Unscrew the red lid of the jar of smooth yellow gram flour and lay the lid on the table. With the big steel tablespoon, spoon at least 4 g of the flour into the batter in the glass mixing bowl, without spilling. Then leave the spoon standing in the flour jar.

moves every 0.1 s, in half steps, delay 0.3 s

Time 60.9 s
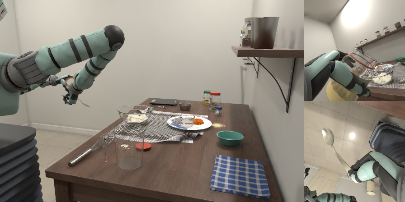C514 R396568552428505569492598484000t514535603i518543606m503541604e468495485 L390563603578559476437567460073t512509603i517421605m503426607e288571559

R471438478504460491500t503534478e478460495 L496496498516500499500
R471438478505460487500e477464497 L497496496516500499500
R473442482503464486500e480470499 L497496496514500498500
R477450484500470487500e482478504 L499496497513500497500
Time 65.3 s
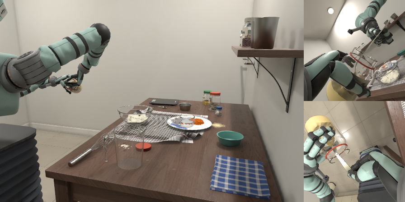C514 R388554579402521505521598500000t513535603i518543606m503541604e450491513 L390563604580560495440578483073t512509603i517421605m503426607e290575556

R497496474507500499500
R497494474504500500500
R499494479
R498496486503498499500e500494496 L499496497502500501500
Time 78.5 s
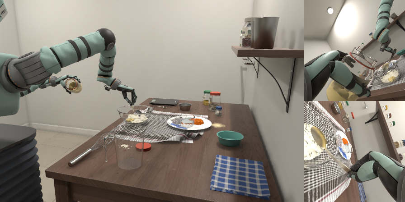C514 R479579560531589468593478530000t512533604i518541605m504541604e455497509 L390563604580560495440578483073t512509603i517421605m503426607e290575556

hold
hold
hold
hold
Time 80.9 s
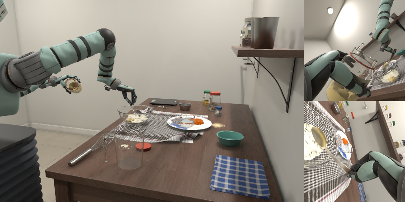C514 R479579560531589468593478530000t513533604i518541605m504541604e455497509 L390563604580560495440578483073t512509603i517421605m503426607e290575556

hold
hold
hold
hold
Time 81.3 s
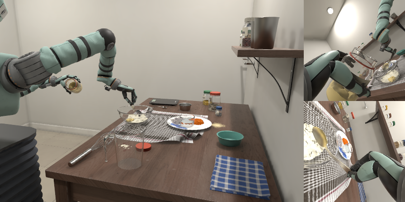C514 R479579560531589468593478530000t513533604i518541605m503541604e455497509 L390563604580560495440578483073t512509603i517421605m503426607e290575556

hold
hold
hold
hold
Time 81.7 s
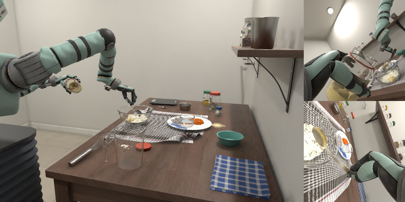C514 R479579560531589468593478530000t513533604i518541605m503541604e455497509 L390563604580560495440578483073t512509603i517421605m503426607e290575556

hold
hold
hold
hold
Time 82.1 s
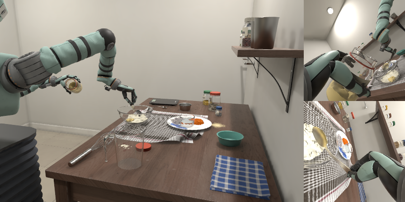C514 R479579560531589468593478530000t513533604i518541605m503541604e455497509 L390563604580560495440578483073t512509603i517421605m503426607e290575556

hold
hold
hold
hold
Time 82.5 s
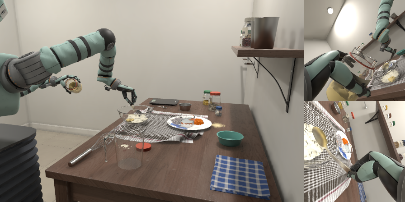C514 R479579560531589468593478530000t513533604i518541605m503541604e455497509 L390563604580560495440578483073t512509603i517421605m503426607e290575556

hold
hold
hold
hold
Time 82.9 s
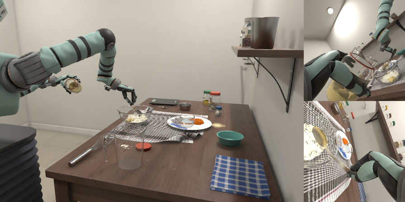C514 R479579560531589468593478530000t513533604i518541605m503541604e455497509 L390563604580560495440578483073t512509603i517421605m503426607e290575556

hold
hold
hold
hold
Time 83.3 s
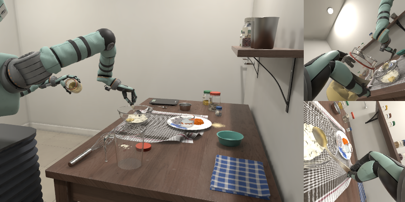C514 R479579560531589468593478530000t513533604i518541605m503541604e455497509 L390563604580560495440578483073t512509603i517421605m503426607e290575556

hold
hold
hold
hold
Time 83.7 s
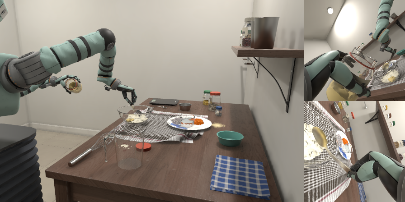C514 R479579560531589468593478530000t513533604i518541605m503541604e455497509 L390563604580560495440578483073t512509603i517421605m503426607e290575556

hold
hold
hold
hold
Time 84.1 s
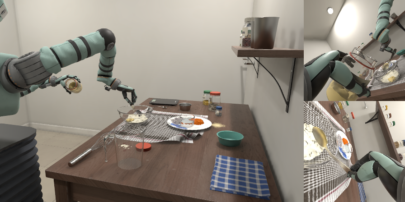C514 R479579560531589468593478530000t513533604i518541605m503541604e455497509 L390563604580560495440578483073t512509603i517421605m503426607e290575556

hold
hold
hold
hold
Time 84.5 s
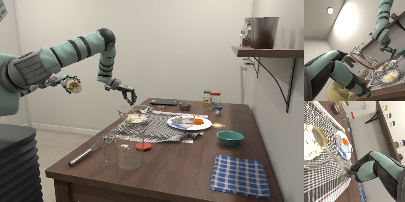C514 R479579560531589468593478530000t513533604i518541605m503541604e455497509 L390563604580560495440578483073t512509603i517421605m503426607e290575556

hold
hold
hold
hold
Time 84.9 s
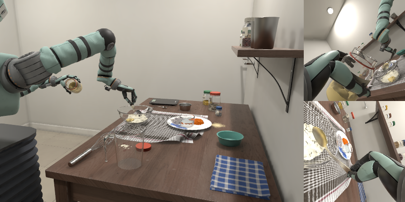C514 R479579560531589468593478530000t513533604i518541605m503541604e455497509 L390563604580560495440578483073t512509603i517421605m503426607e290575556

hold
hold
hold
hold
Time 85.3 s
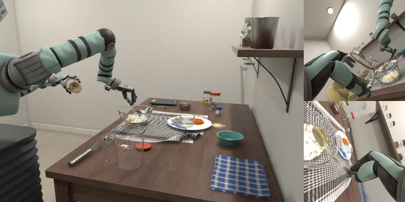C514 R479579560531589468593478530000t513533604i518541605m503541604e455497509 L390563604580560495440578483073t512509603i517421605m503426607e290575556

hold
hold
Rt506536477i497474484m501486490
hold
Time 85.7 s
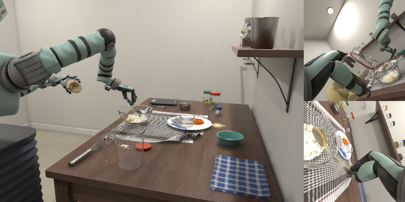C514 R479579560531589468593478530000t513533604i518541605m503541604e455497509 L390563604580560495440578483073t512509603i517421605m503426607e290575556

hold
hold
R497488496 L500496496498500499500
R494478495 L501498494496500500500
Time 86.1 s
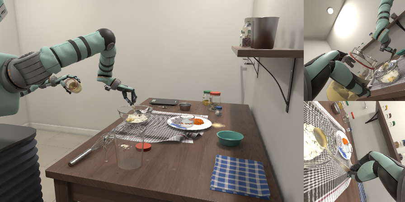C514 R479579560531589468593478530000t513534604i518541605m504541604e455497509 L390563604580560495440578483073t512509603i517421605m503426607e290575556

R490466493500502500500 L502500487489502504500
R487452491501504503500 L504502484485502504500
R477440493501510507500 L507504481480502504500
R468432497499516511500 L512508477475502505500
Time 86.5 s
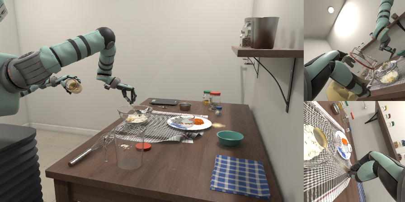C514 R479577560531589468593478530000t513534604i518541605m504541604e455495509 L391564603580560494440578481073t512509603i517421605m503426607e290575556

R456428503499524515500 L513508475472502506500
R448428505499530520500 L513508475470504505500
R443430507497534523500 L513508475471504504500
R440432508498536526500 L511510474471502504500
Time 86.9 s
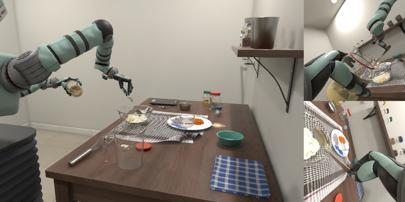C514 R473563559522591466597485521000t513534604i518541605m504541604e454488505 L393566598577561481436570469073t512509603i517421605m503426607e289575557

R438434507499536529500 L512510472472502502500e502498501
R439436505498536530500 L513510473470500501500
R439440505497536532500 L513510473470500501500
R439446505496536534500 L512510472472502502500
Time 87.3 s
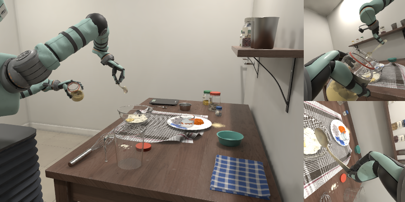C514 R461550561499593463600500499000t514534604i518541605m504541604e448482507 L396569593574558467433561457073t512509603i517421605m503426607e290574557

R440452503494534535500 L513510475472502502500
R441456502494534535500 L513510475470502501500
R443462503494534535500 L513510473470500501500
R444468501494534535500 L513512473470500501500
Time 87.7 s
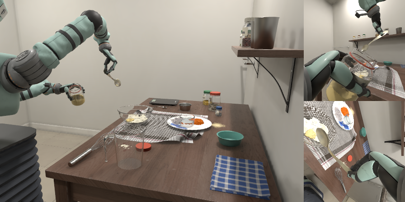C514 R447538563467588466593524472000t514534604i518541605m504540604e442479510 L399572587574550454432549445073t512509603i517421605m503426607e290575557

R445472499493534537500 L513512473470502501500
R447476498490534538500 L513512473472502502500
R447480498490534538500 L513510475472502502500
R447484498491534536500 L511510474473500500500
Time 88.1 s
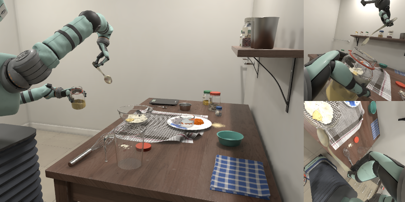C514 R432528564434571476570547446000t514534604i518541605m504540604e440479512 L403576580573537442432532434073t512509603i517421605m503426607e292577555

R446486495489532535500 L509508478478500500500
R446488495488532537500 L507504481482502500500
R446490495488532537500 L505502487487500500500
R448490496488532537500 L502502492493500501500
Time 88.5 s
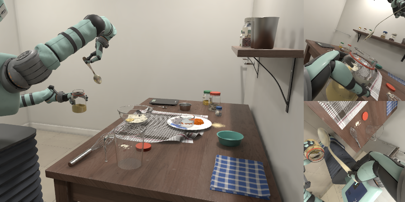C514 R421524565415552490543557430000t514534604i518541605m504540603e444483511 L406578575572525435431518430073t512509603i517421605m503426607e294579553

R453490496488528532500
R462492496489524526500 L496496498500500500500
R472494497493518519500 L496494498
R481496497496512512500
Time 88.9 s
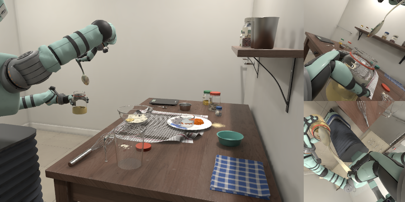C514 R408521566403524510505557418000t514534604i518541605m504540603e452488507 L407580573571519432430510429073t511509603i517421605m503426607e295580552

L498496499500500500500
R495498497
hold
hold
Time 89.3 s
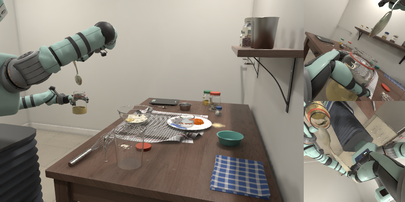C514 R403520566403513520490553416000t514533604i518541605m504540603e456490504 L407580573571518432430510429073t511509603i517421605m503426607e295580552

hold
hold
hold
R496498498t505536477m501488492 Lt504457501i499529499
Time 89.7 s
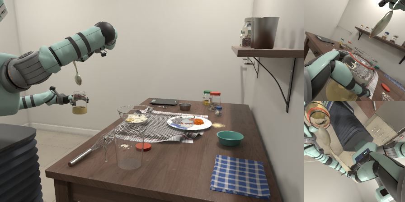C514 R403520566403512520489553416000t514533604i518541605m504540603e456491504 L407580573571518432430510429073t511509603i517421605m503426607e295580552

hold
hold
R496498496
hold
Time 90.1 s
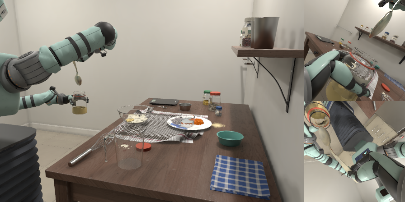C514 R403520566403512520489553416000t514534604i518541605m504540603e456491504 L407580573571518432430510429073t512509603i517421605m503426607e295580552

hold
hold
hold
hold
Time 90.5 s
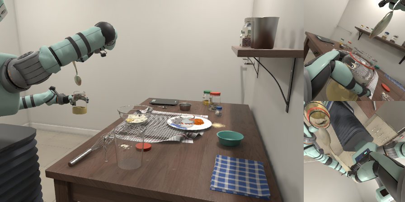C514 R402520566403512520489552416000t514534604i518541605m503540603e456491504 L407580573571518432430510429073t513509603i516421605m503426607e295580552

R497500496497504501500
R497506496497508501500
R497516496495514502500
R498524495492518503500 Lt502457501i500528500
